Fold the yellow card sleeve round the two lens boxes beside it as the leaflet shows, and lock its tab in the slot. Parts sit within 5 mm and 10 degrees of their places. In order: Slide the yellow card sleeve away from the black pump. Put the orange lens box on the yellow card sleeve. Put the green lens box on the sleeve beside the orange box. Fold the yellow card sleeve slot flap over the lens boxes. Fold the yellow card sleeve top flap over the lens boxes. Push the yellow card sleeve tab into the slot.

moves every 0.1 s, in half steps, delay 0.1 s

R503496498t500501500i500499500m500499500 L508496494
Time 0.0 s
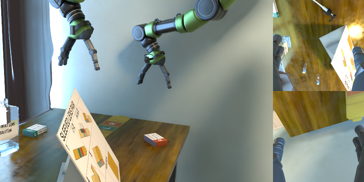C514 R524582628500600500412500547126t500425646i512574647m488574647e574496587 L453550544500600500588499453126t500575645i512426647m488426647e503463504

R494500495505506506500t500509500i500491500m500491500 L501500502504494505500e506520495
R478502491511514517500t500512500i500488500m500488500 L491508515511486514500
R463500475518530529500t500511500i500489500m500489500 L488516527519466521500
R455492454519550538500t500510499i500490499m500490499 L497520535523446523500
R463482422512566539500t500511500i500489500m500489500 L519520531521428514500
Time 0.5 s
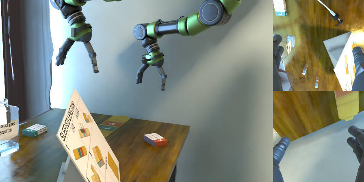C514 R518582625486599510422483560105t500438646i512560647m488560647e581504581 L451553549489599507595512471126t500575645i512426647m488426647e509477499

R481472393500576533500t500511500i500489500m500489500 L546516517516420501500
R507466371486578521500t500512500i500488500m500488500 L574514501509418488500
R527466361477574510500t500507500i500497500m500497500 L599512484501418479500
R541466357473566501500t500503500i500498500m500498500 L612514475495420474500
R553468359472558494500t500503500i500497500m500497500 L614518468490422475500
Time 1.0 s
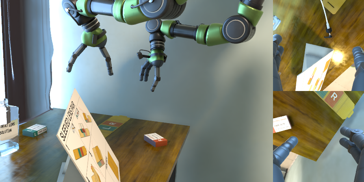C514 R517576601478597515466479592079t500452646i512548647m488548647e596515566 L465556550490599506596508527126t500575645i512426647m488426647e521495491

R563470363475548487500t500504500i500496500m500496500 L601522470493420480500
R573472368477540483500i500496500m500496500 L580524479497418490500
R578472372481536479500t500502500i500499500m500499500 L559526485499416496500
R580472375485536477500t500505500i500496500m500496500 L545528486499414498500
R571472369488546481500t500502500i500499500m500499500 L529532475500414500500
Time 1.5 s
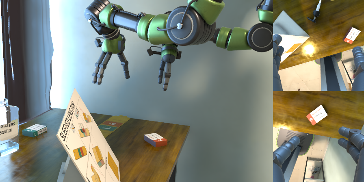C514 R535569568495600503503497600071t500456646i512545647m488545647e618521552 L485562545500600500555500583126t500575645i512426647m488426647e542512476

R556472363493558490500t500505500i500496500m500496500 L512536463500414500500
R543470356498568497500t500498500i500499500m500499500 L499534456501424502500
R536468354499574498500 L494528459501438502500
R530470368498566501500i500501500m500501500 L495518474501460502500
R523478396497554502500 L497508487500480500500
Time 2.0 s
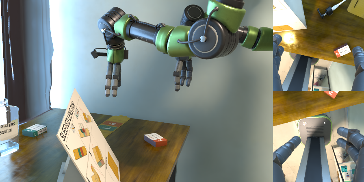C514 R544563539501600501546498589068t500457646i512542647m488542647e635520548 L486569538500600500506500600126t500575645i512426647m488426647e552517468

R514486433497534502500
R507494467
R504498489498506501500
hold
R502498499
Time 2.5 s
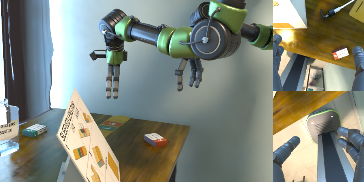C514 R547561528500600500563500577070t500456646i512543647m488543647e643519552 L485570537500600500501500600126t500575645i512426647m488426647e553518467

hold
hold
hold
hold
L503498498
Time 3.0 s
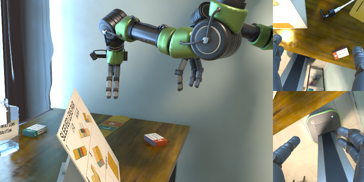C514 R547560528500600500563500578070t500456646i512543647m488543647e642519552 L485570537500600500501500600126t500575645i512426647m488426647e553518467

L503498498
hold
hold
B501500499
B507500492
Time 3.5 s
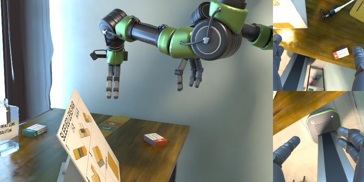C514 R547560528500600500563500577070t500456646i512543647m488543647e642519552 L485569537500600500501500600126t500575645i512426647m488426647e553518467

B518500480
B531500468
B541500458
B547500450
B551500445
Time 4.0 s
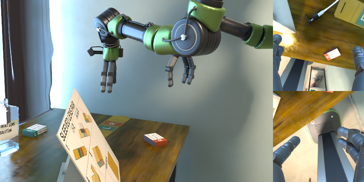C514 R539560542499600500571500570070t500456646i512543647m488543647e637519555 L479569557500600500512500599126t500575645i512426647m488426647e541518478

B552499445
B549499448
B542499454
B533500462
B523500474
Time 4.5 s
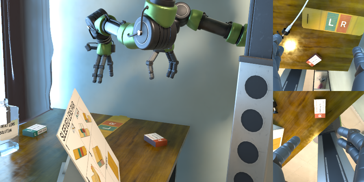C514 R527561570500600500583500555070t500456646i512543647m488543647e627519563 L471570597500600500531500595126t500575645i512426647m488426647e517518507

B511500487
hold
hold
hold
hold
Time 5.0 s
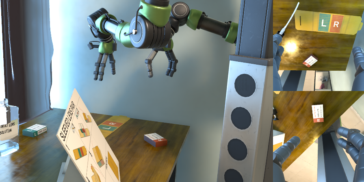C514 R527560574500600500585500552070t500456646i512543647m488543647e625519565 L472569603500600500534500594126t500575645i512426647m488426647e513518514

hold
hold
hold
hold
hold
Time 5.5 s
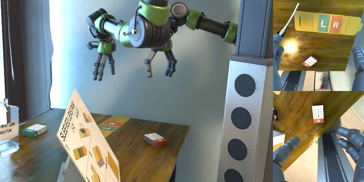C514 R526560575500600500585500552070t500456646i512543647m488543647e625519565 L471570604500600500534500594126t500575645i512426647m488426647e513518514

R502500497 L502498497
R501506498e497508501 L500506500e498506503
R500518500e497520501 L499518502e498518503
R500530500e497532501 L500530500e499532502
R500542500e498542499 L501542498e500542500
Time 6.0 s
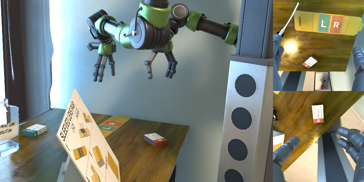C514 R526563575500600500585500552070t500456646i512543647m488543647e625522565 L471573603500600500534500594126t500575645i512426647m488426647e512520515

R501552498e500548500 L502552497e500548500
R501560498e500550500 L502560497e500550500
R502556497e500550500 L501556498e500550500
R501552498e500550500 L501550498e499550502
R501548498e500550500 L500546500e499550502
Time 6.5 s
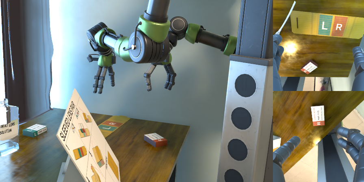C514 R526575575500600500585500552070t500456646i512543647m488543647e625531565 L471584603500600500534500594126t500575645i512426647m488426647e513529514

R503548499e500550500 L501548498e499550502
R503550499e500550500 L503550499e500550500
R501550498e500550500 L503550499e500550500
R501548498e497550501 L501546498e499550502
R501548498e497550501 L501546498e499550502
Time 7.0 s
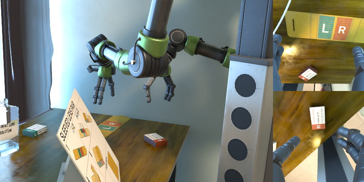C514 R526586575500600500585500552070t500456646i512543647m488543647e625542565 L471595603500600500534500594126t500575645i512426647m488426647e513541515

R501548498e498550499 L501548498e499550502
R501548498e498550499 L501548498e499550502
R501550498e500550500 L501550498e499550502
R501550498e500550500 L501550498e499550502
R501548498e498550499 L501548498e499550502
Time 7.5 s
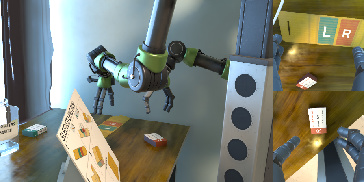C514 R526598575500600500585500552070t500456646i512543647m488543647e625553565 L471607603500600500534500594126t500575645i512426647m488426647e513552515

R501546498e498550499 L501546498e499550502
R501546498e498550499 L501546498e499550502
R501544498e497550501 L501542498e499550502
R501534498e497548501 L501534498e499546502
R500520500e497534501 L501520498e499532502
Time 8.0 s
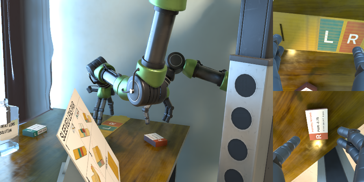C514 R526608575500600500585500552070t500456646i512543647m488543647e625565565 L471617603500600500534500594126t500575645i512426647m488426647e513563514

R500508500
hold
hold
R502514497 L500510500
R502526497 L499518502
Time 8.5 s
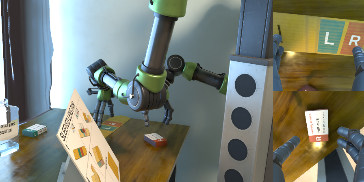C514 R526611575500600500585500552070t500456646i512543647m488543647e625569565 L471619603500600500534500594126t500575645i512426647m488426647e513567515

R501542496 L497526501
R499550497 L497530501
R499550497 L497528501
R501544498500502500500 L500526500
R501538498 L500520500
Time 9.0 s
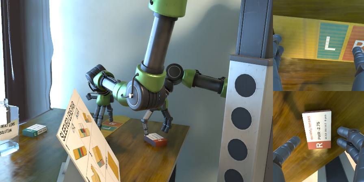C514 R526620574500600500585500552070t500456646i512543647m488543647e625569565 L471625604500600500534500594126t500575645i512426647m488426647e512567515

R501536498 L501516498
R501530498 L501512498
R501522498 L501510498
R501512498
L501504498
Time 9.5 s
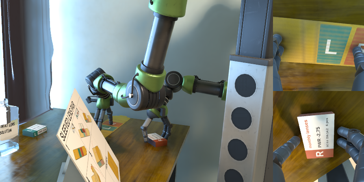C514 R526627574500600500586500552070t500456646i512543647m488543647e626569565 L471628604500600500534500594126t500575645i512426646m488426646e512567515

hold
hold
Rt500504500i500496500m500496500
Rt500512500i500488500m500488500
hold
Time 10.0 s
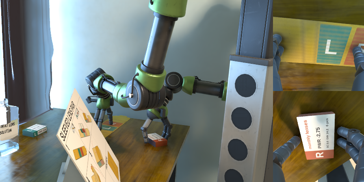C514 R526627574500600500586500552067t500458646i512541647m488541647e626569565 L471628604500600500534500594126t500575645i512425646m488425646e512567515

Rt500511500i500489500m500489500
Rt500503499i500498499m500498499
Rt500506498i500497499m500497499 Li500501500m500501500
R500496500t500508498i500495499m500495499 Li500501501m500501501
R500480500i500494499m500494499
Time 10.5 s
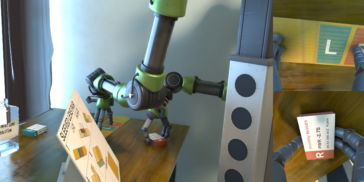C514 R526627574500600500586500552052t500465645i512535647m488534647e626569565 L471628604500600500534500594126t500575645i512425646m488425646e512567515

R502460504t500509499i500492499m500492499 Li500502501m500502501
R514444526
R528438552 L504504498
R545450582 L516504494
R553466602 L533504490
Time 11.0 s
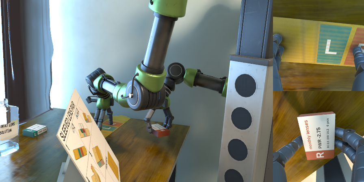C514 R529617580500600500586501552051t500466645i512534647m488534647e626568564 L471628604500600500534500594126t500575645i512426647m488426647e512567515

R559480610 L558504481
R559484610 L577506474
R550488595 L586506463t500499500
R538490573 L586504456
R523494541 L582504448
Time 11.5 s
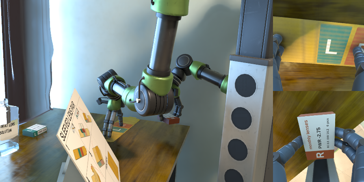C514 R541613603499600499586501551051t500466645i512534647m488534647e622569557 L484628599499600500534500594126t500576645i512426647m488426647e518569508

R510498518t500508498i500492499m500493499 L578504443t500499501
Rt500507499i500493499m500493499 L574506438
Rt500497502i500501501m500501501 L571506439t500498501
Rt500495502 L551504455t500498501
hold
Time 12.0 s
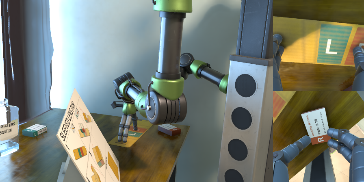C514 R543612607500600500586500552035t500474645i512526646m488526646e619569557 L501628586499600500534500594126t500576645i512426647m488426647e528570490

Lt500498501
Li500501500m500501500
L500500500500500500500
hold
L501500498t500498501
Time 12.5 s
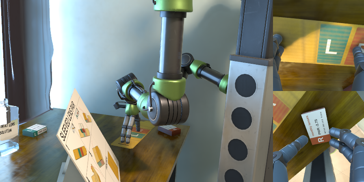C514 R543612607500600500586500552039t500471646i512528647m488528647e619569557 L502628586499600500534500594126t500575646i512426646m488426646e528570489

hold
hold
R501506498500496500500t500498500i500501500m500501500
R499510497500492500500t500490500i500510500m500510500
R499514497500488500500t500485500i500515500m500515500
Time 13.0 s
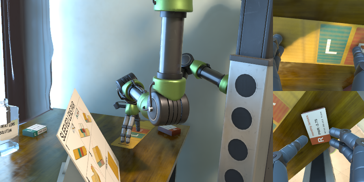C514 R543613607500600500585500553043t500469646i512529647m488529647e619569557 L502628586500600500534500594126t500575646i512426646m488426646e528570489

R498516499500486500500
R499516497500486500500 Lt500498500m500501501
R499516497500488500500 Li500500501
R499514497500488500500
R498516499500488500500
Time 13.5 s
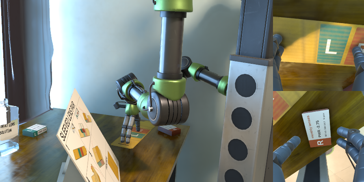C514 R543617607500600500579500561069t500456646i512542647m488542647e618569558 L502628586500600500534500594126t500574645i512426647m488426647e528570489

R498516499 Lt500499500
R501518498
R501522498 Lt500500501i500501500
R501528498 Lt500500501
R501530498 Lm500501500
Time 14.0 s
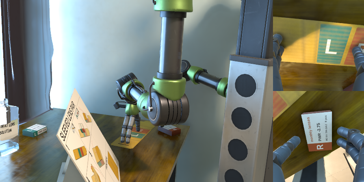C514 R542621607500600500577500564069t500456646i512542647m488542647e618569559 L502628586499600500534500594126t500575646i512426647m488426647e528570489

R501528498 Li500500499
R501522498
R501516498
hold
Lt500500499
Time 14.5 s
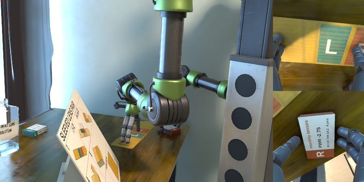C514 R542627607500600500577500564069t500456646i512542647m488542647e618569559 L502628586500600500534500594126t500575646i512426646m488426647e528570489

hold
hold
hold
hold
Lt500500501i500500501m500500501
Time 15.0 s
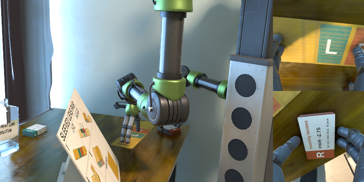C514 R542627607500600500577500564069t500456646i512542647m488542647e618569559 L502628586499600500534500594126t500575645i512426646m488426647e528570489

R501498498 Lm500500501
Lt500500501m500500501
Lm500501500
Lm500500499
Lm500500499
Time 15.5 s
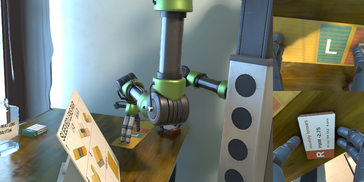C514 R542627607500600500577500564069t500456646i512542647m488542647e618569559 L502628586499600500534500594126t500575646i512426647m488426647e528570489

Rt500504500i500496500m500496500
Rt500512500i500488500m500488500
hold
Rt500508500i500493500m500493500
Rt500503499i500498499m500498499 Lt500500499
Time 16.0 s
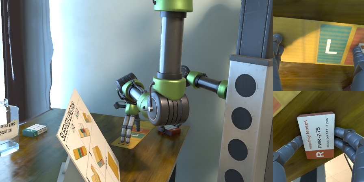C514 R542627607500600500577500564053t500464646i512534647m488534647e618569559 L502628586499600500534500594126t500575646i512426647m488426646e528570489

Rt500506499i500496499m500496499
R501494498t500509498i500494499m500494499
R501470498
R502444501t500509498i500492499m500492499 Li500500499
R505424510
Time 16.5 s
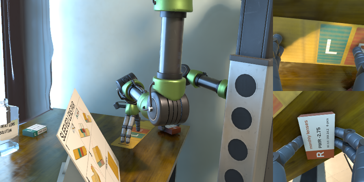C514 R542624607500600500577500564051t500466645i512534647m488534647e618569559 L502628586499600500534500594126t500575645i512426647m488426646e528570489

R510422518 L502500497
R509444515 L512502489
L524502478
L540502464t500500501
L553502451501500498500i500500501
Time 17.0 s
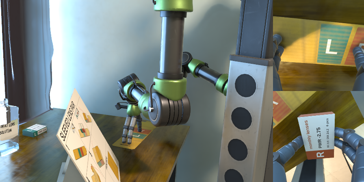C514 R544612610500600500577500564051t500466645i512534647m488534647e616570560 L505628583499600500534500594126t500576645i512426646m488426646e529570485

L562502445
L563502443
L563502443
L563504443i500501500
L564504442
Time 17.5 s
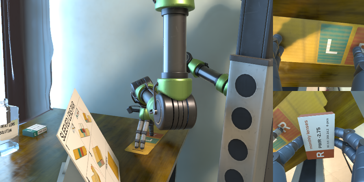C514 R544612610500600500577500564051t500466645i512534647m488534647e616570560 L519628571500600500534500594126t500576646i512426647m488426646e531567470

L563502443t500499500m500500501
L553502451
L541502462
L524502478m500501500
L512502489
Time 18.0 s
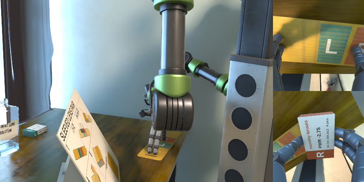C514 R544612609500600500577500564051t500466645i512534647m488534647e616570560 L529628561500600500535500594126t500575645i512426646m488426647e527564459

L505494496
L503484499
L500466500
L500454500
L501462498m500499500
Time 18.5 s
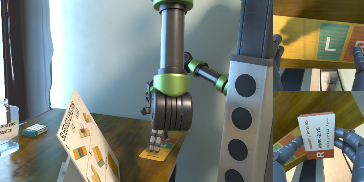C514 R544612609500600500577500564051t500466645i512534647m488534647e616570560 L530623561500600500534500594126t500575646i512426647m488427647e527563458

hold
hold
hold
hold
hold
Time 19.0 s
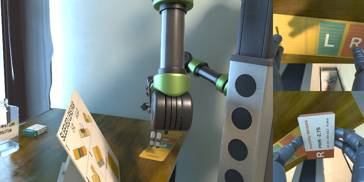C514 R544612609500600500577500564051t500466645i512534647m488534647e616570560 L530621561500600500534500594126t500575646i512426647m488425647e527563458

L500500500
hold
hold
L500480500t500492500i500508500m500509500
L493464503499506502500t500488500i500512500m500513500
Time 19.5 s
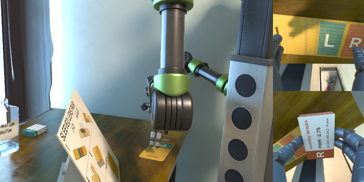C514 R544612609500600500577500564051t500466645i512534647m488534647e616570560 L530621561500600500534500594126t500575646i512427647m488426647e527563458

L465456506501524503500t500489500i500511500
R501500496500498500500 L433464511501548506500t500495500i500499500m500502500
R496502476500486500500 L404476519501568506500t500497500i500503500m500501500
R489508447500470500500 L390488522500580507500m500502500
R480514410500452500500 L379494524501584510500i500502500m500502500
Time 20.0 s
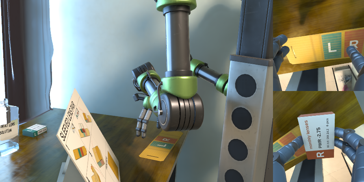C514 R543612607500600500573500568051t500466645i512534647m488534647e616570560 L517613563497600501561501579109t500563646i512437647m488437647e534566465

R474520385500438500500 L377496525501586510500t500495501i500503501m500504501
R476526384500438500500 L377496532503580514500t500501500i500499500m500499500
R479534400500446500500 L378496544505572518500t500497500i500503500m500501500
R488536435499466502500 L378496559511558524500t500495500i500505500m500504500
R496534469499484502500 L378494571517548528500t500492501i500507501m500506501
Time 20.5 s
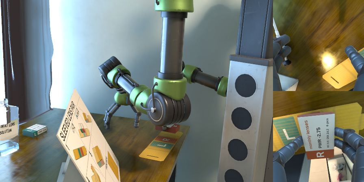C514 R538618585501600501539499592051t500466645i512534647m488534647e621569562 L489613571489599508595508529103t500560646i512440647m488440647e529570490

R501522491 L375494571519544534500t500501499i500499499m500498499
L371494569515548539500t500504499i500498499m500498499
L370494561508556543500
L368492552502562549500
L373492541493568548500
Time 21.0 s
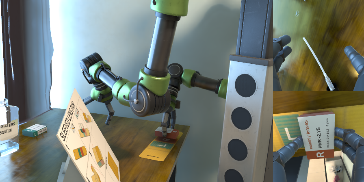C514 R538622583500600501535499594051t500466645i512534647m488534647e622569562 L459612587470592526594533493101t500559646i512442647m488441647e515569507

L382494531485572545500
L394494517475574541500
L405496507470574535500
L417498496464574529500
L425498487459572523500
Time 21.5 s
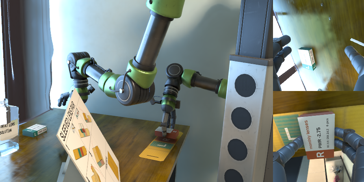C514 R538622583500600500535500594051t500466645i512534647m488534647e622569562 L433611593460585534561553440102t500560646i512441647m488441647e503564520

L434500476452570514500
L440500468448570507500
L446500458443566499500
L447500453444566494500
L430500471452568500500
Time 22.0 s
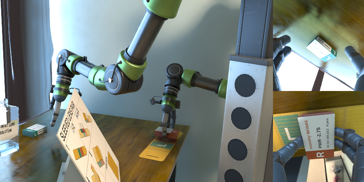C514 R538622583500600500535500594051t500466645i512534647m488534647e622569562 L419611586470593520513524404102t500560646i512441647m488441647e494558529

L412498493464572508500
L411496509476566511500
L427496510485552512500
L457496508493530507500
R501498498
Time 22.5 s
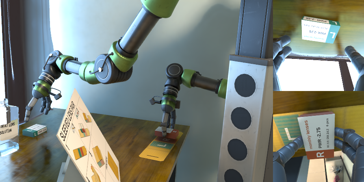C514 R538622583500600500535500594051t500466645i512534647m488534647e622569562 L401611585472596511466501406102t500560646i512441647m488441647e485551535

L497498501501504503500
hold
hold
R500506500 L504514501
R500512500 L506530502
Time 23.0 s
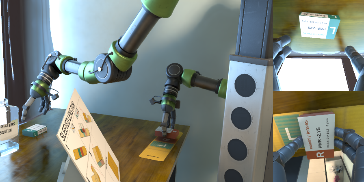C514 R538622582500600500535500594051t500466645i512534647m488534647e622569562 L400612585471595511462500407102t500560646i512441647m488441647e484550535

R501516498 L507546500
R503516499 L507552500
R503514499 L506552499
R501512498 L503546499
R501508498 L503534499
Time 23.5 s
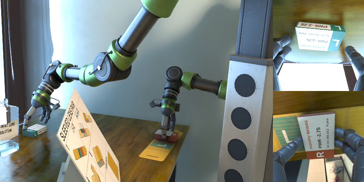C514 R538625583500600500535500594051t500466645i512534647m488534647e622569562 L400622585471595511462500407102t500560646i512441647m488441647e483549536

R501506498 L503524499
L503514499
hold
hold
hold
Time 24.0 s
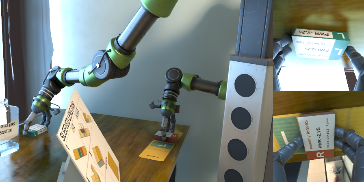C514 R538626582500600500535500594051t500466645i512534647m488534647e622569562 L401627586471595511462500407102t500560646i512441647m488441647e482548537

hold
hold
L501496498
hold
hold
